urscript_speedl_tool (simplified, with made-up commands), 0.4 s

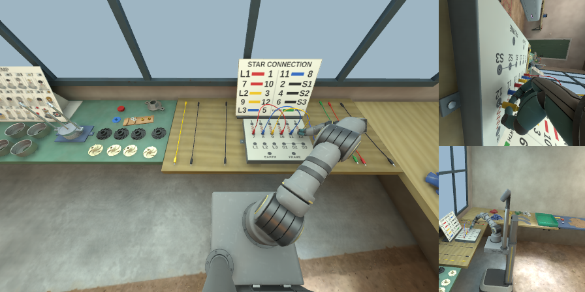R 427 605 483, -18 72 67, -97 0 -25, 2, tips 14 27 91, 15 46 93, 5 37 53. Base. Head 0 57. Camera 664, 0 84 54, 100 0 0

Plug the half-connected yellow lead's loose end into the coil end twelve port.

speedl(in_tool([0.023, 0.001, 0.017, 0.00, 0.00, 0.00]), a=5)
rq_move(255)
set_thumb([0.000, 0.010, -0.008])
set_index([0.002, -0.007, -0.010])
set_middle([0.000, 0.000, 0.000])
set_base([0.000, 0.000, 0.000])
set_head([0.00, 0.00])
